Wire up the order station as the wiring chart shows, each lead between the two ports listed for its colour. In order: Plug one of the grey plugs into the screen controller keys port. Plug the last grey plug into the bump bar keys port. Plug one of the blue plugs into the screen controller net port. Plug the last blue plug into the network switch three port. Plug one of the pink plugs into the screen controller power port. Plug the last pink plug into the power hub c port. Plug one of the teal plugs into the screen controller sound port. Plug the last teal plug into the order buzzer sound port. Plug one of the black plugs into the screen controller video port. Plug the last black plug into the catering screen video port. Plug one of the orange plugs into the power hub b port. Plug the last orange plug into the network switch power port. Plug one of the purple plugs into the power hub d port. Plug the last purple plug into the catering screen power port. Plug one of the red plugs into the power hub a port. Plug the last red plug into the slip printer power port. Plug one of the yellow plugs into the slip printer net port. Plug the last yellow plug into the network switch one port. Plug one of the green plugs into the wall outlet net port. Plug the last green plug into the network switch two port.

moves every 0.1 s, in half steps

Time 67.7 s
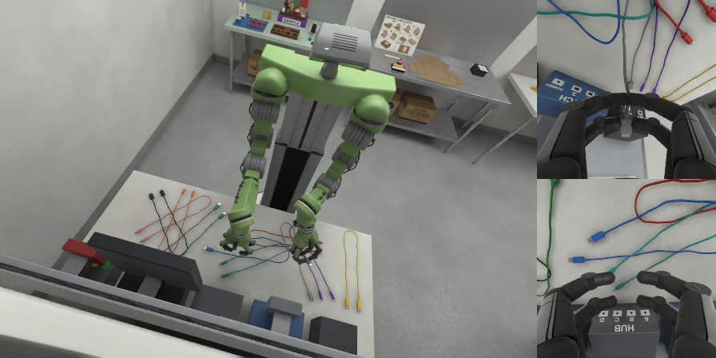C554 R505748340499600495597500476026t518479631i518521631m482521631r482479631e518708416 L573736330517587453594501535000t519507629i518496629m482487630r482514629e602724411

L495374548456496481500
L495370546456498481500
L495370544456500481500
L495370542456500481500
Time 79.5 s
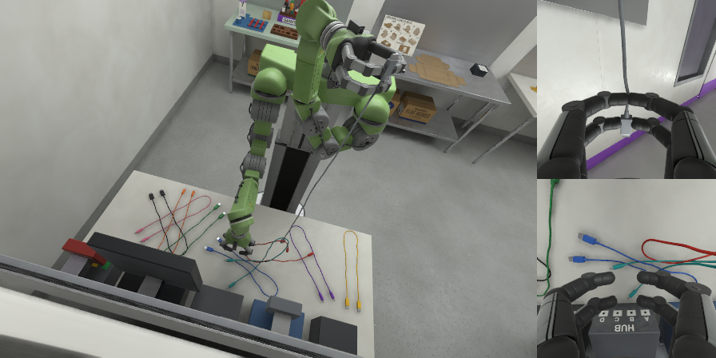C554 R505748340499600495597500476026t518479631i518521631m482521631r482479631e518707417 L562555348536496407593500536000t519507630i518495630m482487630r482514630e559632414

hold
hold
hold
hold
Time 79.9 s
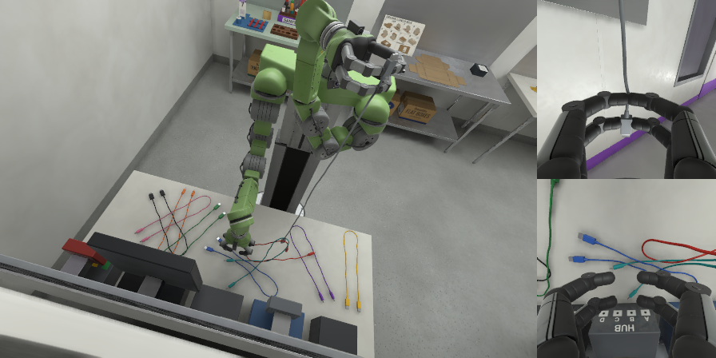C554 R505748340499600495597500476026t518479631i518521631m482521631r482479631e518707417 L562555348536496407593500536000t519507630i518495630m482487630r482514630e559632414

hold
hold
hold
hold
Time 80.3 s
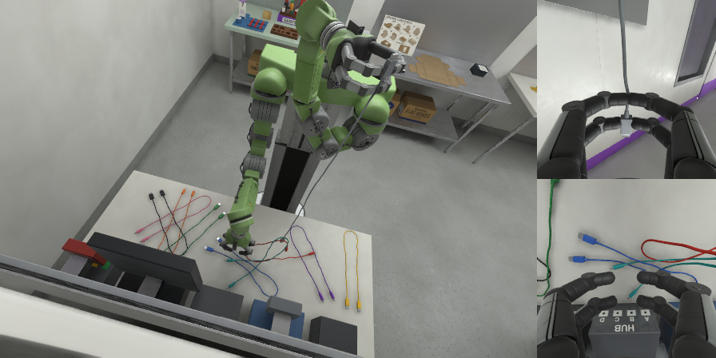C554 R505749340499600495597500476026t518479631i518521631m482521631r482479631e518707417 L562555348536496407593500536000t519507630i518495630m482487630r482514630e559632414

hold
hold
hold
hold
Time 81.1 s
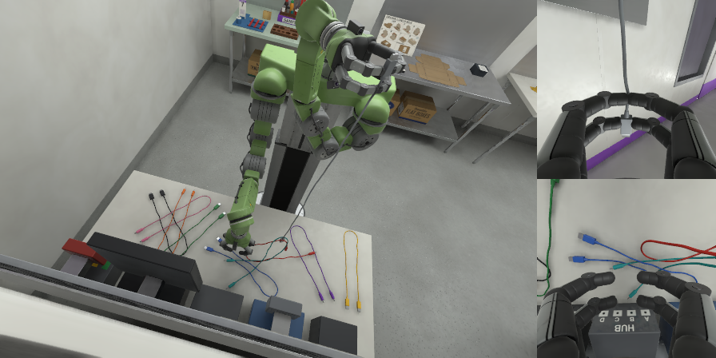C554 R505749340499600495597500476026t518479631i518521631m482521631r482479631e518707417 L562555348536496407593500536000t519507630i518495630m482487630r482514630e559632414

hold
hold
hold
hold
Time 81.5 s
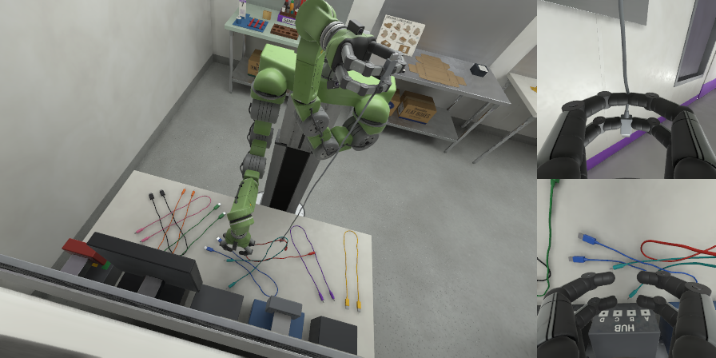C554 R505748340499600495597500476026t518479631i518521631m482521631r482479631e518707417 L562555348536496407593500536000t519507630i518495630m482487630r482514630e559632414

hold
hold
hold
hold
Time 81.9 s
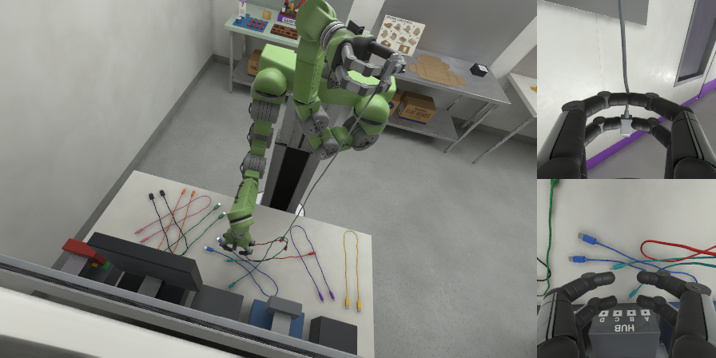C554 R505748340499600495597500476026t518479631i518521631m482521631r482479631e518707417 L562555348536496407593500536000t519507630i518495630m482487630r482514630e559632414

hold
hold
hold
L516484500502496500500
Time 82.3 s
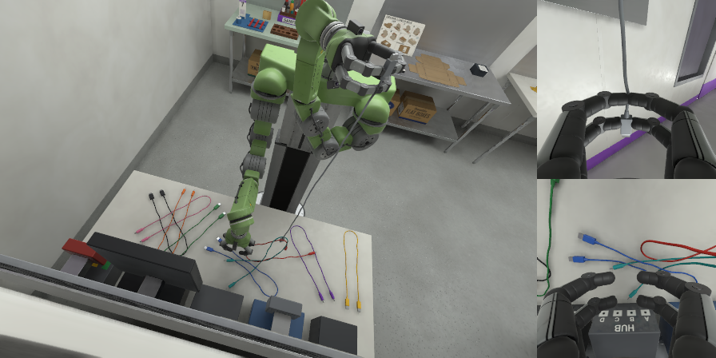C554 R505749340499600495597500476026t518479631i518521631m482521631r482479631e518707417 L562555348537496407593500537000t519507630i518495630m482487630r482514630e559632414

L531482495502494500500
L541538494500492502500
L541594493500490502500
L541530493500488500500
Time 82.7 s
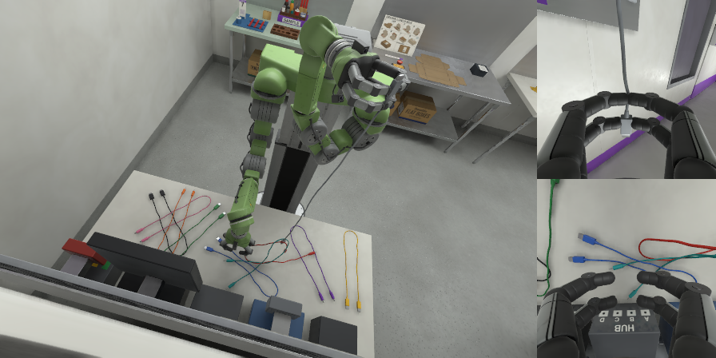C554 R505748340499600495597500476026t518479631i518521631m482521631r482479631e518707417 L570564346542497409591500542000t519507630i518495630m482487630r482514630e559639410

L541422493500488500500
L543432497502490500500
L540540500500490500500
L537586496498490500500
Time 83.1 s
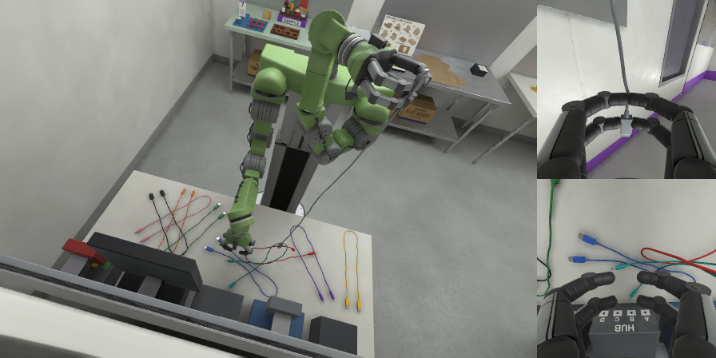C554 R505748340499600495597500476026t518479631i518521631m482521631r482479631e518707417 L578561345549497413587500549000t519507630i518495630m482487630r482514630e562635407

L533500492500492500500
L531412491502492500500
L528460499500492502500
L524568505
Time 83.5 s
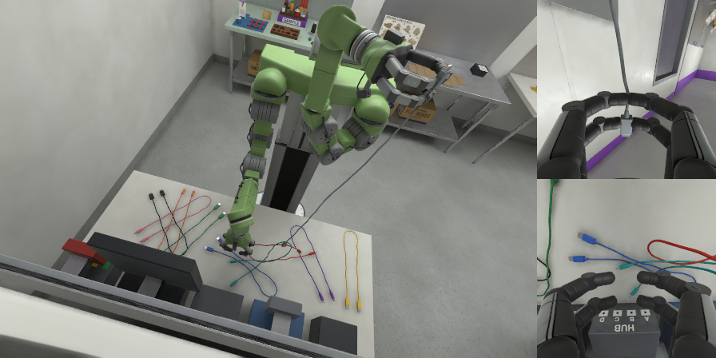C554 R505748340499600495597500476026t518479631i518521631m482521631r482479631e518707417 L583557343554497416584500554000t519507630i518495630m482487630r482514630e564631405

L514570502500498500500e501574488
L508466499
L506410501
L505454507
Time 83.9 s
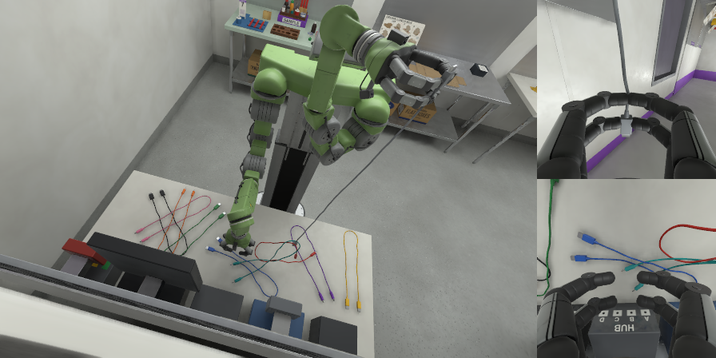C554 R505749340499600495597500476026t518479631i518521631m482521631r482479631e518707417 L585552343555498417583500555000t519507630i518495630m482487630r482514630e565630404

L501508506
L500518502
L504508500
hold
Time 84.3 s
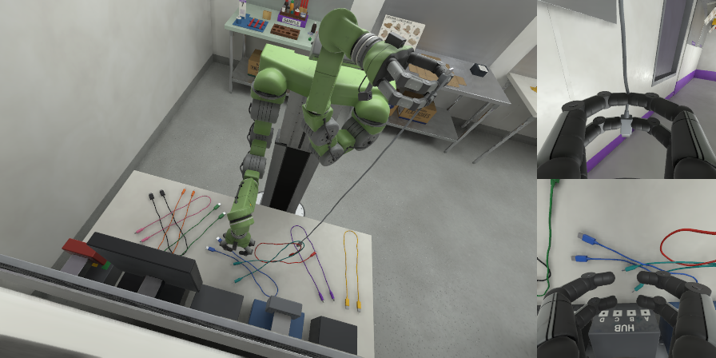C554 R505749340499600495597500476026t518479631i518521631m482521631r482479631e518707417 L585555343555497416584500555000t519507630i518495630m482487630r482514630e565632404

hold
hold
hold
hold
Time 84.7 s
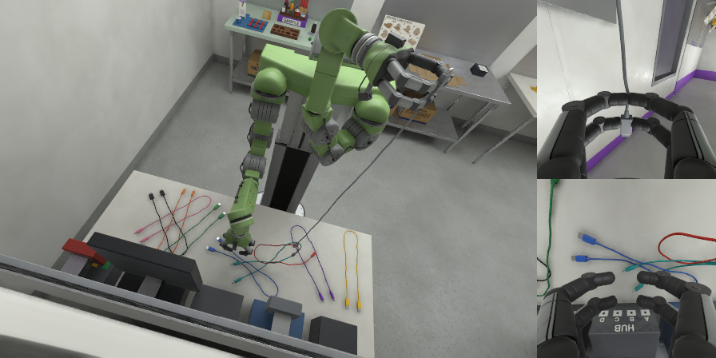C554 R505748340499600495597500476026t518479631i518521631m482521631r482479631e518707417 L585555343555497416584500555000t519507630i518495630m482487630r482514630e565632404

hold
hold
hold
hold
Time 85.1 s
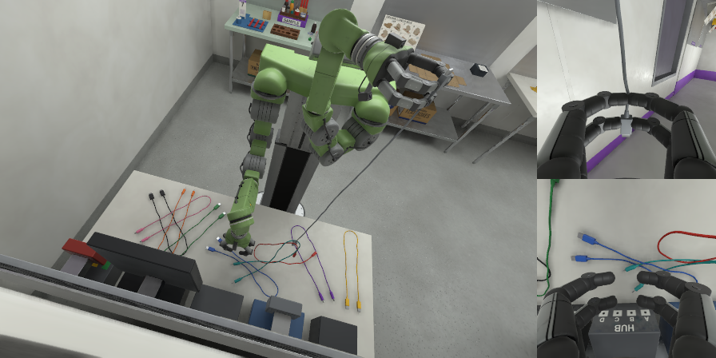C554 R505749340499600495597500476026t518479631i518521631m482521631r482479631e518707417 L585555343555497416584500555000t519507630i518495630m482487630r482514630e565632404

hold
hold
hold
hold
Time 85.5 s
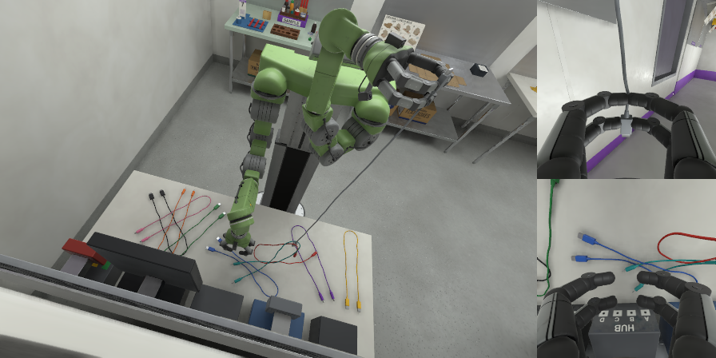C554 R505748340499600495597500476026t518479631i518521631m482521631r482479631e518707417 L585555343555497416584500555000t519507630i518495630m482487630r482514630e565632404

hold
hold
hold
hold
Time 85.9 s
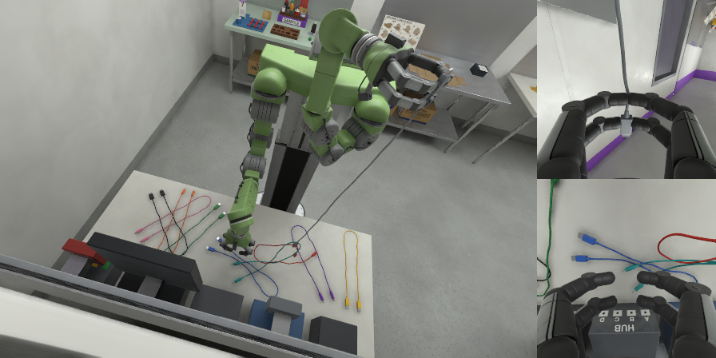C554 R505748340499600495597500476026t518479631i518521631m482521631r482479631e518707417 L585555343555497416584500555000t519507630i518495630m482487630r482514630e565632404

hold
hold
hold
hold
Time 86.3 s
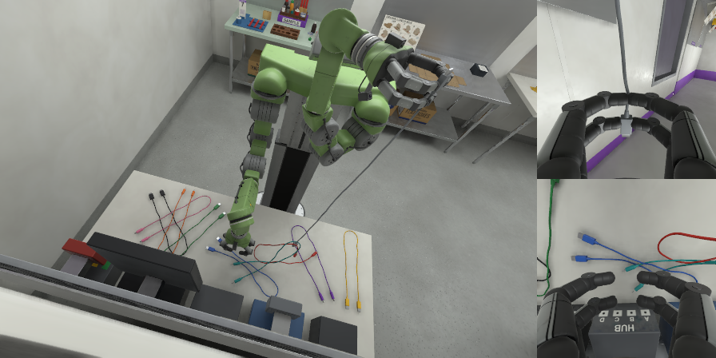C554 R505748340499600495597500476026t518479631i518521631m482521631r482479631e518707417 L585555343555497416584500555000t519507630i518495630m482487630r482514630e565632404

hold
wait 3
L502508502500498500500
L500520504
L498538504502496502500
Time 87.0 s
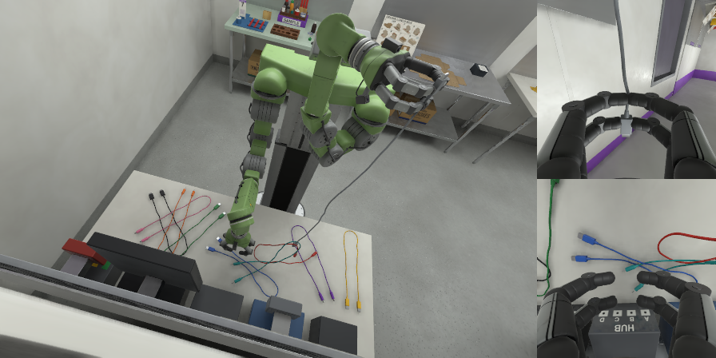C554 R505748340499600495597500476026t518479631i518521631m482521631r482479631e518707417 L584558343556497417583500556000t519507630i518496630m482487630r482514630e564634404

L498552504504494502500
L496562504506492503500
L496566504506492505500
L496568504506492505500
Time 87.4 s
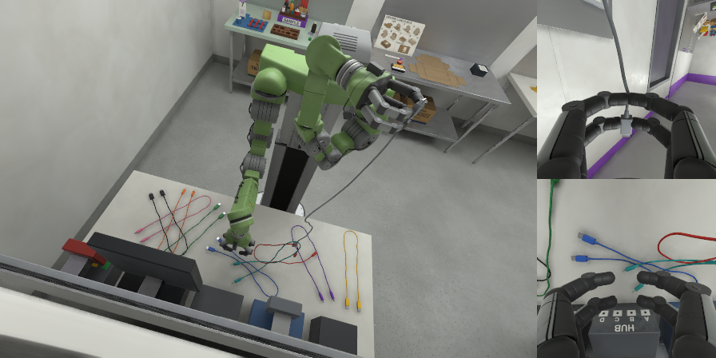C554 R505748340499600495597500476026t518479631i518521631m482521631r482479631e518707417 L583572343560501420580500560000t519507630i518496630m482487630r482514630e562644403

L496568504506492505500
L496568504506492505500
L498566504506492505500
L498564504506494505500
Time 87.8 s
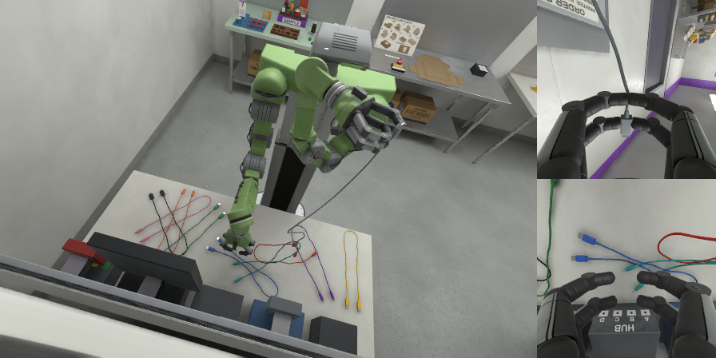C554 R505748340499600495597500476026t518479631i518521631m482521631r482479631e518707417 L582587344563505423577500564000t519507630i518495630m482487630r482514630e561655403

L496558504504494504500
L498544504504494502500
L500528504504496502500
L502512502502498502500
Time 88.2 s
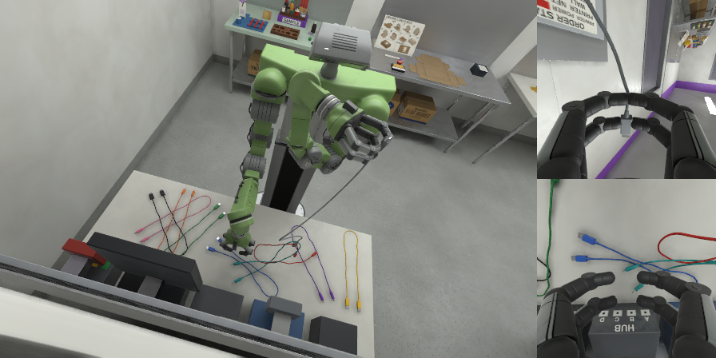C554 R505748340499600495597500476026t518479631i518521631m482521631r482479631e518707417 L581595344566508425575500566000t519507630i518496630m482487630r482514630e561663403

hold
L504500502
hold
L506500503
L516504502500494500500
L532510500500488500500
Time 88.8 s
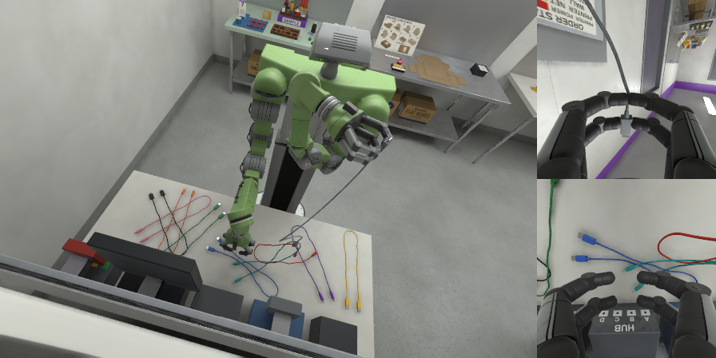C554 R505748340499600495597500476026t518479631i518521631m482521631r482479631e518707417 L582596344567508426574500567000t519507630i518496630m482487630r482514630e561663402

L559522494500478502500
L583532493502468502500
L600538491502460502500
L604540491502458502500e548530449
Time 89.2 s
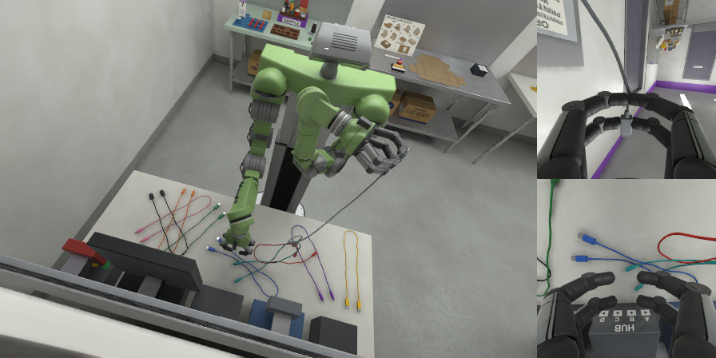C554 R505748340499600495597500476026t518479631i518521631m482521631r482479631e518707417 L597602343581509442558500581000t519507630i518496630m482487630r482514630e567669395

L602540491502460502500e554526452
L593536494502462502500
L571524496500472502500
L544516499500482502500
